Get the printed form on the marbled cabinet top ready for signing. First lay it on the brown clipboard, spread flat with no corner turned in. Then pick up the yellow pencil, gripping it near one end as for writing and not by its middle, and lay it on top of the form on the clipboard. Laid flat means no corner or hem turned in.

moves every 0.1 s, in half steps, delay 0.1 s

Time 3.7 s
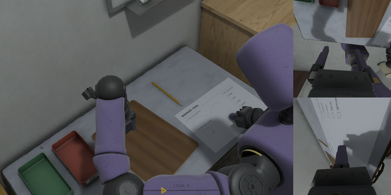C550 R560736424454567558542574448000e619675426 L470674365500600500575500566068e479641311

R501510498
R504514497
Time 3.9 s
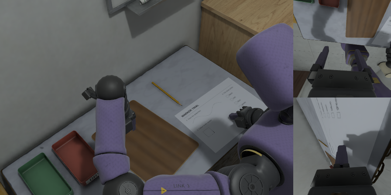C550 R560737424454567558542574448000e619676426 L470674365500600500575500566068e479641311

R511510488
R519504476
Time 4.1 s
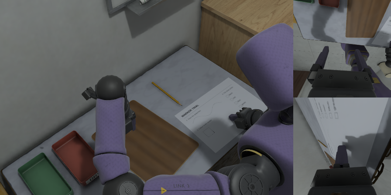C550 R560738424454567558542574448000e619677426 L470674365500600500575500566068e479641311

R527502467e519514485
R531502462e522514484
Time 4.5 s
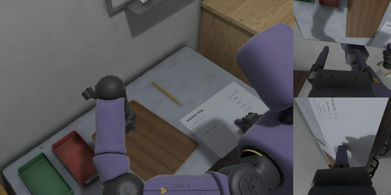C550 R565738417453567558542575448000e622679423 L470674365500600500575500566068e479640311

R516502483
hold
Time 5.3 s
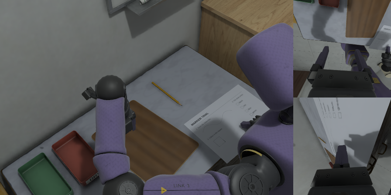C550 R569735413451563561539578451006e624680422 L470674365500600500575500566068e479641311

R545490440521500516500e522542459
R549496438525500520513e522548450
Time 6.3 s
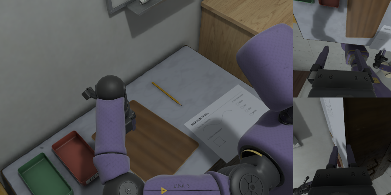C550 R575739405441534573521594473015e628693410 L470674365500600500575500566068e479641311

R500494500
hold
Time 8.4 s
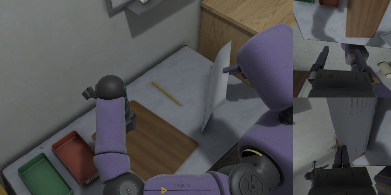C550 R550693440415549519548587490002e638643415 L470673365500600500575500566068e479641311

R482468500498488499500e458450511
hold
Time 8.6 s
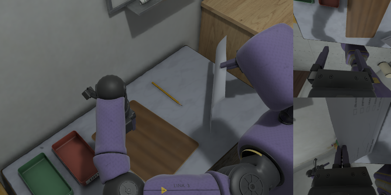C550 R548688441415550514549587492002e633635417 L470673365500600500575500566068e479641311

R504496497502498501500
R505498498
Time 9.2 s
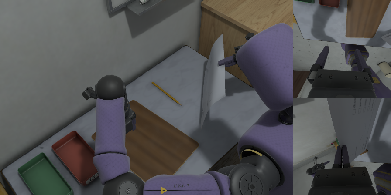C550 R546687441414550511549587494002e631633417 L470673365500600500575500566068e479641311

hold
hold
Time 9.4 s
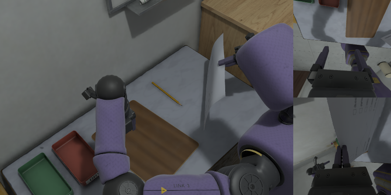C550 R546687441414550511549587494002e631633417 L470673365500600500575500566068e479641311

hold
hold
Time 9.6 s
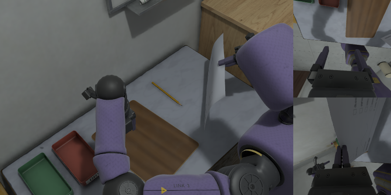C550 R546687441414550511549587494002e631633417 L470673365500600500575500566068e479641311

hold
hold
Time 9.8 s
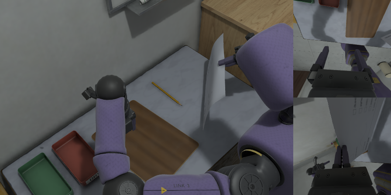C550 R546687441414550511549587494002e631633417 L470673365500600500575500566068e479641311

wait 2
Re500508504
hold
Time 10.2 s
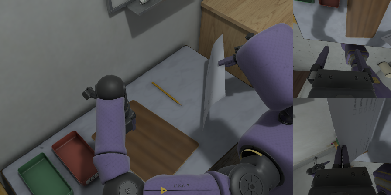C550 R546687441414550511549587494002e631633417 L470673365500600500575500566068e479641311

Re503512504
hold
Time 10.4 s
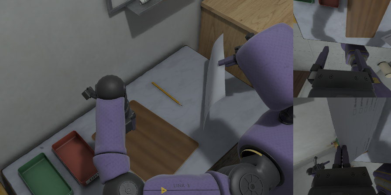C550 R546687441414550511549587494002e632634417 L470673365500600500575500566068e479640311

Re500512504
R502498496
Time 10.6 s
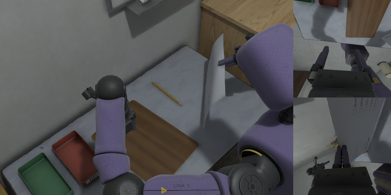C550 R546687441414550511549587494002e633635417 L470674365500600500575500566068e479641311

Re500510504
hold
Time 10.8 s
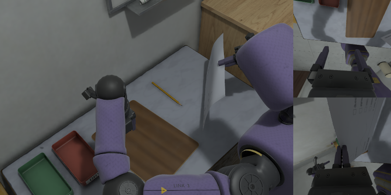C550 R546687441414550511549587494002e633636417 L470673365500600500575500566068e479641311

Re503512504
hold
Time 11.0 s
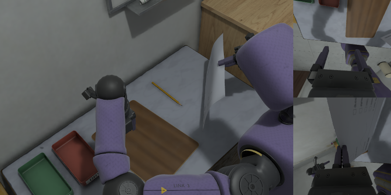C550 R546687441414550511549587494002e634637417 L470673365500600500575500566068e479641311

Re504512502
Re505518503
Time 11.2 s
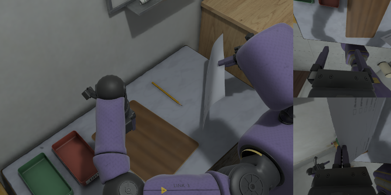C550 R546687441414550511549587494002e634638417 L470673365500600500575500566068e479640311

Re505520503
Re505524503
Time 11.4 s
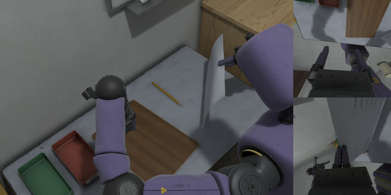C550 R546687441414550511549587494002e635640417 L470673365500600500575500566068e479641311

Re508530502
Re511538501
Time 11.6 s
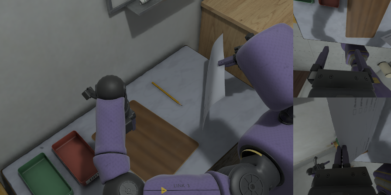C550 R546687441414550511549587494002e636642417 L470673365500600500575500566068e479641311

R501498494500498500500e511546501
R484498483500492500500e502574510 Le501496503
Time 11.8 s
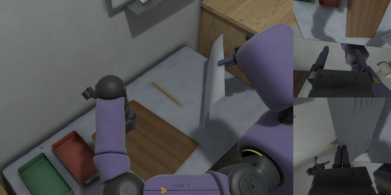C550 R546687441414550511549587494002e637645417 L470673365500600500575500566068e479641311

R469498472500484500500e488630514
R455500462500480500500e459660517
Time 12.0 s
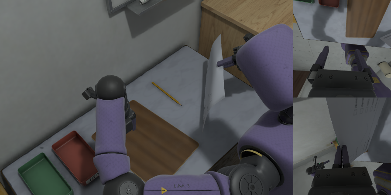C550 R544687439414550509550587495002e638652418 L470673365500600500575500566068e479640311

R436500445500472500500
R421498435500464500500
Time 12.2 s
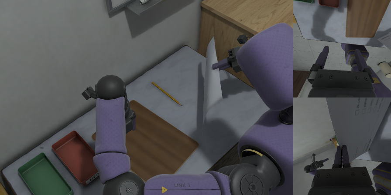C550 R539687436413550502550587498002e634668419 L470673365500600500575500566068e479640311

R418498433500462500500
R419498432500462500500
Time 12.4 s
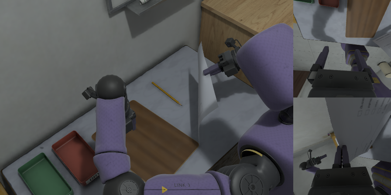C550 R531687429414550491550587505002e624679422 L470673365500600500575500566068e479640311

R421498431500464500500
R422498433500464500500
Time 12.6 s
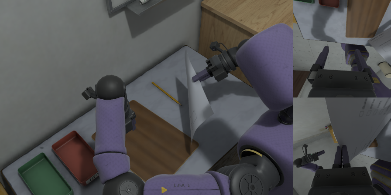C550 R521687422416550479549586512002e613684425 L470673365500600500575500566068e479640311

R423498436500462500500e398504504
R423500436499464502500e399496498
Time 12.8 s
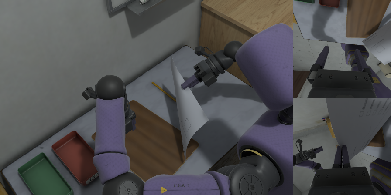C550 R512687415420550468547586518002e601687426 L470673365500600500575500566068e479640311

R425500437501464503500
R425500437499464502500
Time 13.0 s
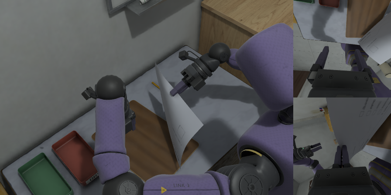C550 R503687408425550457544586525002e590686426 L470673365500600500575500566068e479640311

R428502439500466500500
R446514457500470500500
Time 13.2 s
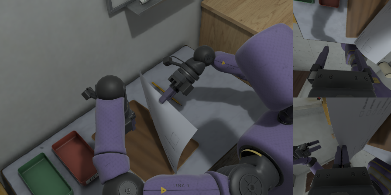C550 R497687403430550449541586530002e579685424 L470674365500600500575500566068e479640311

R468528479500476500500
R501544507502486501500
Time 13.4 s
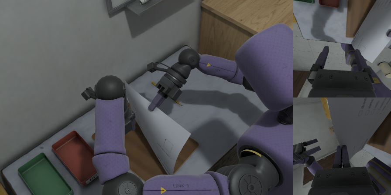C550 R488688396439551439536586536002e570683421 L470674365500600500575500566068e479640311

R526558528504496497500
R537566538505500496500
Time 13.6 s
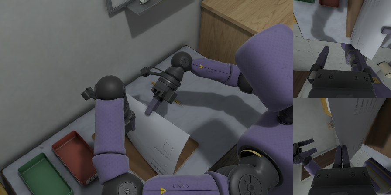C550 R487693396443551436534586538002e568684419 L470674365500600500575500566068e479640311

R537572538507500495500
R536574535508502493500
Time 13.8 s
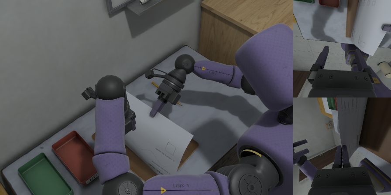C550 R490698399444553436535585539002e572686420 L470673365500600500575500566068e479640311

R534576534506502494500
R531576530505500496500
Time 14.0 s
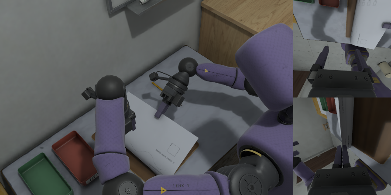C550 R494709404445556439538583542002e575689420 L470673365500600500575500566068e479640311

R528576528506500497500
R523570521506500497500
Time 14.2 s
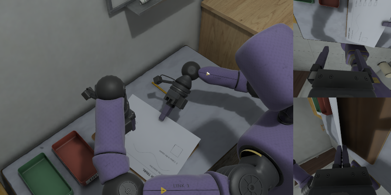C550 R497715407445558439539582543002e577691419 L470673365500600500575500566068e479640311

R518564514505500496500
R512552507
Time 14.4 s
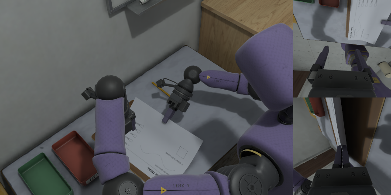C550 R500726411446560440540580545002e578692418 L470674365500600500575500566068e479640311

R507540504501500498513
R504522500
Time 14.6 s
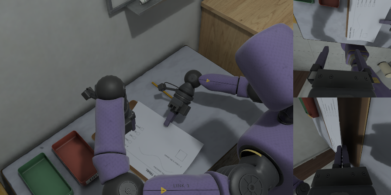C550 R501732412447561441541579545002e577694417 L470674365500600500575500566068e479640311

R503506499
hold
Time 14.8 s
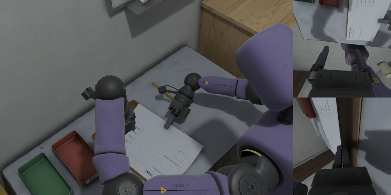C550 R501735412448561441541579545007e576694416 L470674365500600500575500566068e479640311

hold
hold
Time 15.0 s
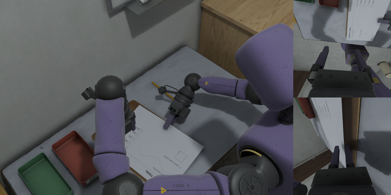C550 R501735412448561441541579546015e576694416 L470674365500600500575500566068e479640311

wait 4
R506496497
hold
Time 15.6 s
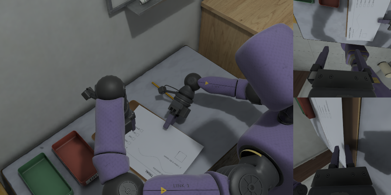C550 R501735412448561441541579546015e576694416 L470674365500600500575500566068e479640311

hold
R503498499
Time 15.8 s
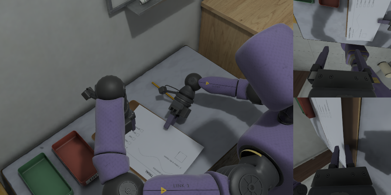C550 R501735412448561441541579546015e576694416 L470674365500600500575500566068e479640311

hold
R504496500
R516496513
R529492527503500499500
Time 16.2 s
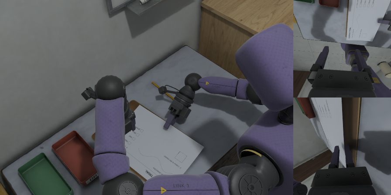C550 R501735412448561441541579546015e576694416 L470674365500600500575500566068e479640311

R535476532506502497500
R532462533513504493503
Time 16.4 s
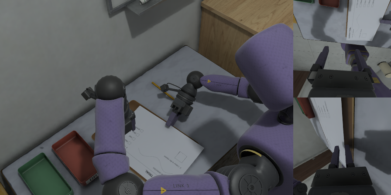C550 R504734415448562441541578546015e578694417 L470674365500600500575500566068e479640311

R521466532522506489500
R511480531526508485506
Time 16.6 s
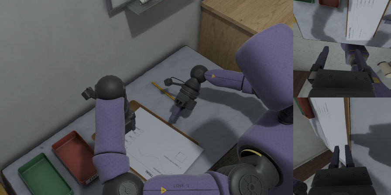C550 R507730419448566445544575549015e582692420 L470674365500600500575500566068e479640311

R505492532530508482500
R506500535530508482503
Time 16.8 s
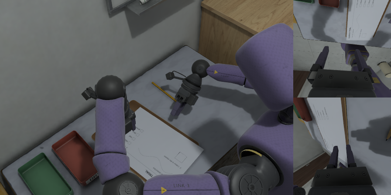C550 R508728423451574454550567555021e584689423 L470673365500600500575500566068e479640311

R508502536530508482500
R508504536530508482503
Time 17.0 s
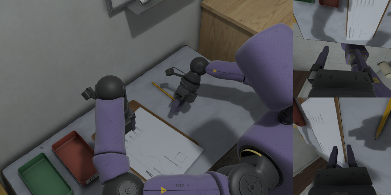C550 R509728427455582464556557560024e583687424 L470674365500600500575500566068e479640311

R508504536532510483500
R508502536532510483503
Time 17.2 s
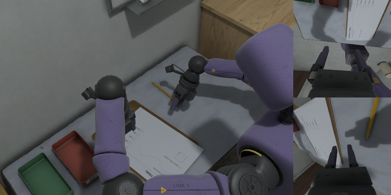C550 R509729431460588475561546565027e582685425 L470674365500600500575500566068e479640311

R509502539530508482500
R509502539530508482503
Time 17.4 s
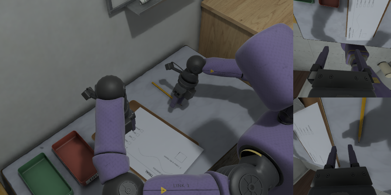C550 R510729435465593488566533567030e581683425 L470674365500600500575500566068e479640311

R508500536530508482500
R507498533529508484500
